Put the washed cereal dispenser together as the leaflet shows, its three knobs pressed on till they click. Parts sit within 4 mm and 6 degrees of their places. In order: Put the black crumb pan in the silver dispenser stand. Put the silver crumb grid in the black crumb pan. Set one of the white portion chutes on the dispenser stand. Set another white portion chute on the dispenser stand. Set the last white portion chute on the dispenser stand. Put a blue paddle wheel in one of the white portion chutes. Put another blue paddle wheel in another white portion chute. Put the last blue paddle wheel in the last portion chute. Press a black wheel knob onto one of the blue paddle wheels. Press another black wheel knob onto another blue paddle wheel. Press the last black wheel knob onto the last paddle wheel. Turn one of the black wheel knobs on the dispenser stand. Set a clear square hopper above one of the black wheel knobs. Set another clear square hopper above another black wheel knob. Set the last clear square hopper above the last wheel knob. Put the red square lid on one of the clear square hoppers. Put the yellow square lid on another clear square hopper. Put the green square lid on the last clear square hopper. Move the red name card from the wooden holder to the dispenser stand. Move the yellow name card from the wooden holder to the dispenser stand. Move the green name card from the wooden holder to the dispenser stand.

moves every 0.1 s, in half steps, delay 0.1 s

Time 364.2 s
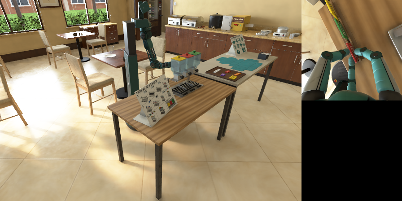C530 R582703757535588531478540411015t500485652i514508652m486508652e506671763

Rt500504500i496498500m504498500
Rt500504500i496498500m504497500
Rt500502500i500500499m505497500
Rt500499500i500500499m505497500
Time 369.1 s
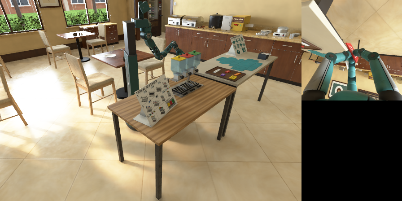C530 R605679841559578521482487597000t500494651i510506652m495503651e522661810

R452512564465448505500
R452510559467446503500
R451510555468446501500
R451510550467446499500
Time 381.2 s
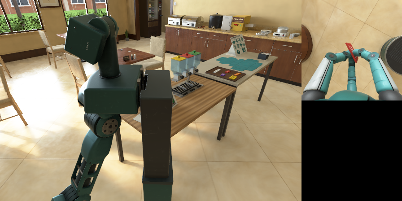C530 R338683327461588526591540502000t500494651i510506652m495503651e419665353

R499500503 B456499532
B458499531
B461499530
B464499528
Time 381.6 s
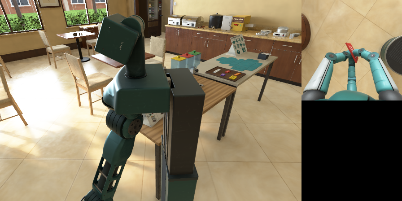C530 R363683314458588521591540511000t500494651i510506652m495503651e442666348

B467499525
B470499522
B473500519
B476500517
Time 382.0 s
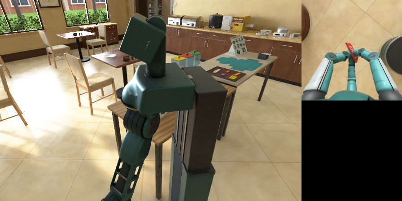C530 R383683305456588518590540518000t500494651i510506652m495503651e460666345

B480500516
R498500501 B483500514
B486500512
B489500510
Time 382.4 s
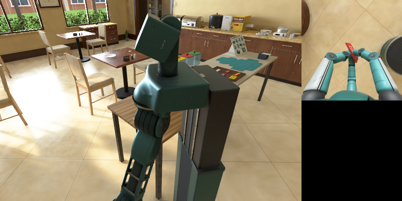C530 R395683301456588516589540522000t500494651i510506652m495503651e471666345

B492500507
B496500505
B498500502
B495500497
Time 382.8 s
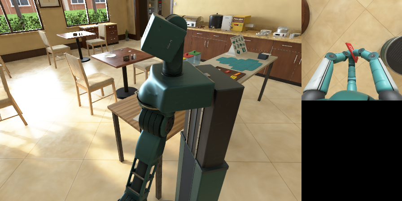C530 R399683300455588515588541523000t500494651i510506652m495503651e475666345

B488500490
R503498501 B481500481
B474501473
R502498503 B467501467
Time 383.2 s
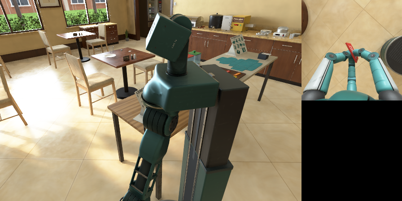C530 R402683305456588517589540520000t500494651i510506652m495503651e479666347

B460501463
B455502457
B450503450
B445503448
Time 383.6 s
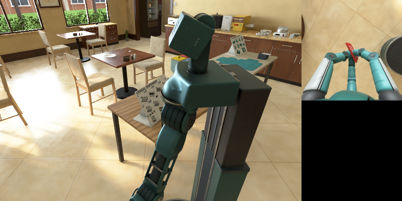C530 R411683323459588522591540509000t500494651i510506652m495503651e492666354

B440503446
R502498499 B436504441
B434504438
B432504437
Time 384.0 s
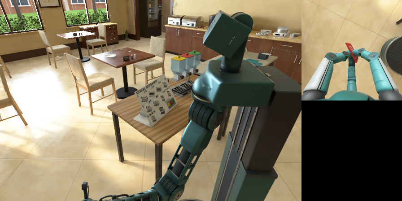C530 R430683346463588529591540493000t500494651i510506652m495503651e513666362

R500500500 B430505436
B429505434
B429505437
B429505437
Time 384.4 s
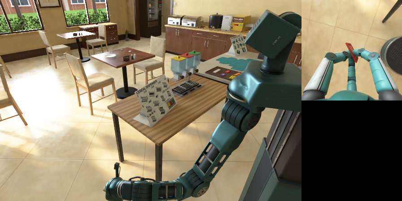C530 R455683368470588536588540475000t500494651i510506652m495503651e540666367

B431504438
B433504440
B436504442
B439504445
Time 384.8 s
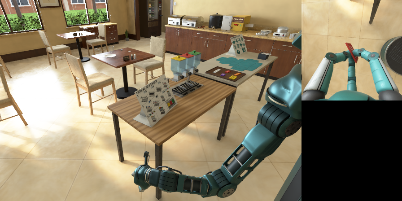C530 R484683384477588541582540459000t500494651i510506652m495503651e567666366

B443503449
R499500498 B448503454
B453503458
B459502463
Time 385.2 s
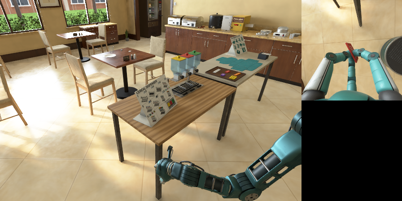C530 R509683392484588544574541446000t500494651i510506652m495503651e589666362

B465502470
B471501475
R497502499 B478501481
B486501487
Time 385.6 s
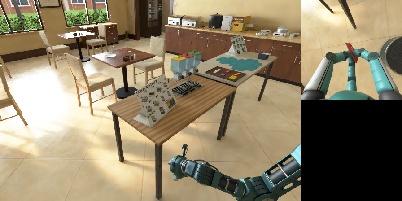C530 R524683395488588545569541440000t500494651i510506652m495503651e603666357

B493501493
R497502502
hold
hold
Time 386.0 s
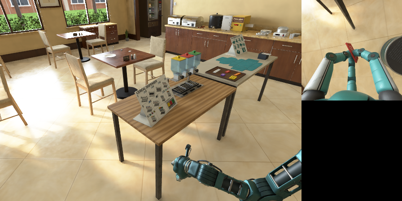C530 R526683395489588546568540439000t500494651i510506652m495503651e606666355

hold
hold
hold
hold
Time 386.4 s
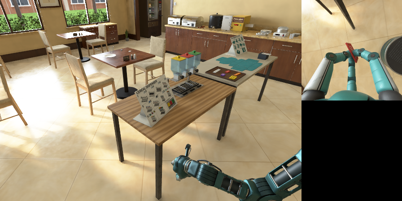C530 R527683395489588546568540438000t500494651i510506652m495503651e605666355

hold
hold
hold
B501500499
B506500495
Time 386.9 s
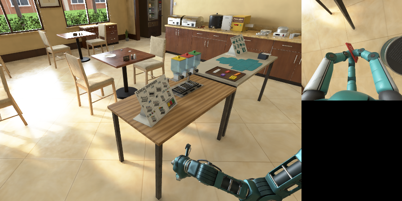C530 R527683395489588546568540438000t500494651i510506652m495503651e606666356

B513500488
B520500478
B526499470
R499502505 B532499462
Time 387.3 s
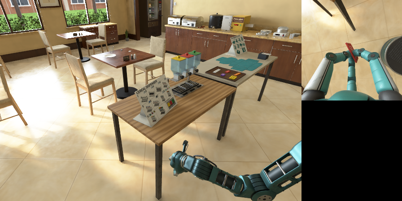C530 R524683404490588546566541437000t500494651i510506652m495503651e602666360

B538498457
B544497452
B549497449
B553496446
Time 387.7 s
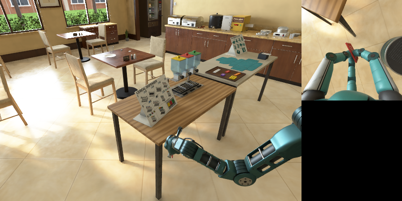C530 R521683433496588547558541429000t500494651i510506652m495503651e594666379

B558496442
B562495440
R502500503 B565495438
B567494437
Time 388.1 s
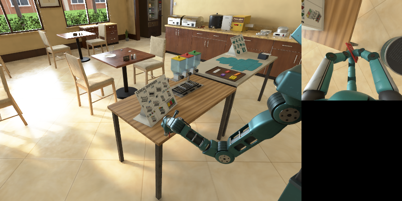C530 R523683476504588547544540420000t500494651i510506652m495503651e585666409

B569494436
B571494436
B572494437
B572494437
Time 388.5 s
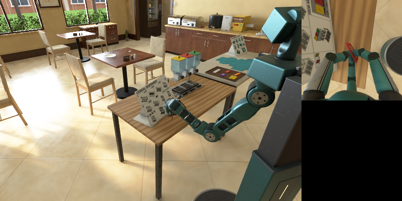C530 R534683526514588545527540413000t500494651i510506652m495503651e582666447

B571495438
B570495439
B568495439
B566495441
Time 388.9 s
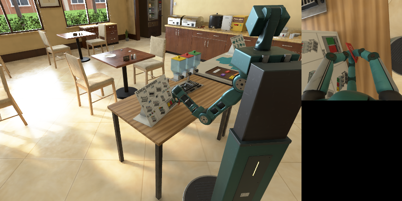C530 R555683573523588541509540409000t500494651i510506652m495503651e585666485

B562496445
B559496448
B555496451
B551497456
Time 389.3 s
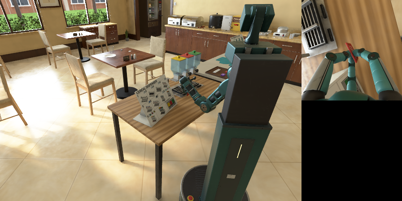C530 R581683609530588536492540409000t500494651i510506652m495503651e596666518

R499498498 B545497463
R498498497 B540498467
B534498473
B528499479
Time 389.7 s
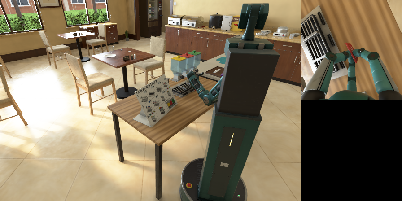C530 R603683632534588532481540411000t500494651i510506652m495503651e607666541

B522499486
R496498498 B516499491
B509499495
hold
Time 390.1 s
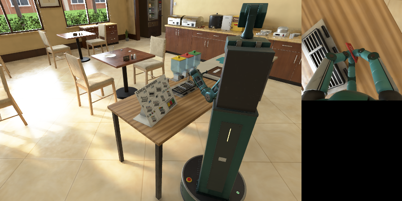C530 R613683641535588530476540412000t500494651i510506652m495503651e613666552

hold
hold
hold
hold
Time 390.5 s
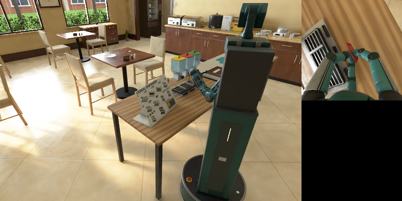C530 R612683641536588531476540412000t500494651i510506652m495503651e613665553

hold
hold
hold
hold
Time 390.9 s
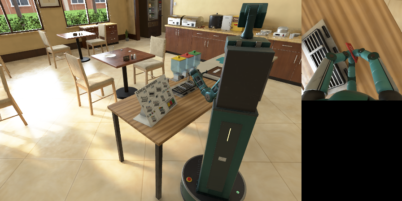C530 R613683641536588531476540412000t500494651i510506652m495503651e613666553

hold
R498510513 B500500500
R495522526
R489540551500498500500
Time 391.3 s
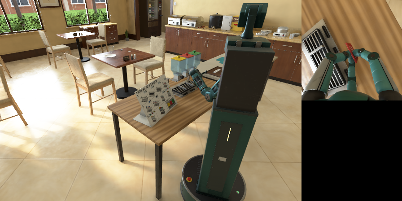C530 R613685643536588531476540412000t500494651i510506652m495503651e613665553

R483552569501496502500
R480548568
R477536558
R470522546503498501500
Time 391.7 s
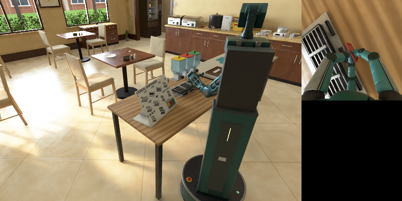C530 R609695656535589531477540411000t500494651i510506652m495503651e611660561

R466512537
R471506529
R479504524
R488502514
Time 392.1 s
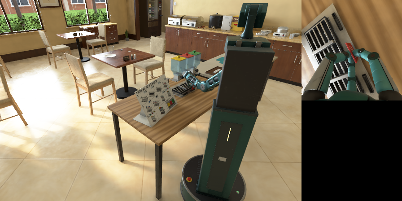C530 R603698664535588532478541411000t500494651i510506652m495503651e606652570

R494500506
hold
hold
R500500500
R497504502499504498500
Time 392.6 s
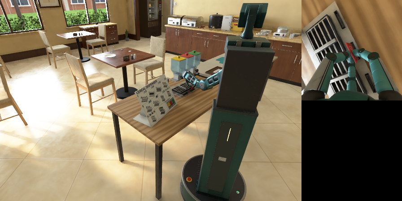C530 R601698666534588532478541411000t500494651i510506652m495503651e605649572

R494506501499506498500
R496508500499504498500
R499510498499502498500
R499510498
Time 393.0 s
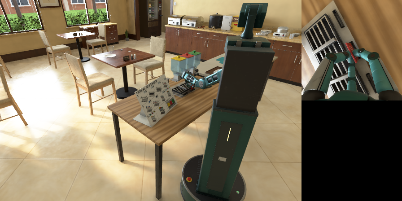C530 R601699666536588530476541412000t500494651i510506652m495503651e603647573

R500510500
R500512500m526485477
R500516500
R498514501
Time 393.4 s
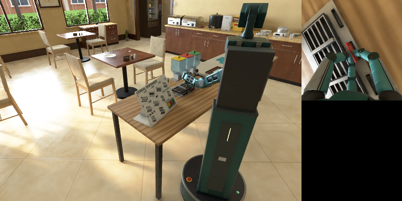C530 R601701666537588530476540412000t500494651i510506652m495503651e603646574

R500508500
R500500500
hold
hold
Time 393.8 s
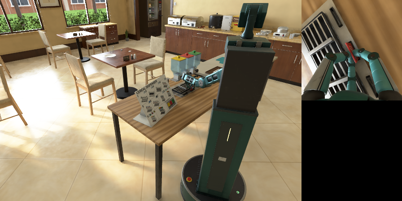C530 R601702666537588530476541412000t500494651i510506652m495503651e603645574

hold
hold
hold
hold
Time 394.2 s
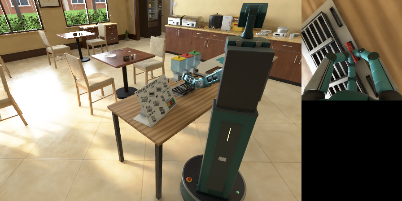C530 R601702666537588530476540412000t500494651i510506652m495503651e603646574

Rt500515490i477487483m521488483
Rt500502497i490494494m506497494
Rt500491501i503502500m492504500
Rt500489502i506503501m489506501
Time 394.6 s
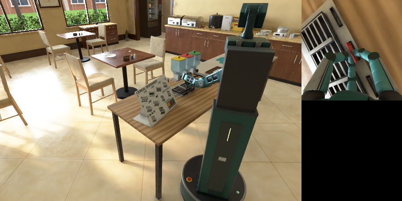C530 R601703666537588530476540412002t500492650i511506652m494504651e603646574

Rt500488503i506504501m489507502
Rt500494502m493504502
R500498500t500499500i501501500m498501500
hold
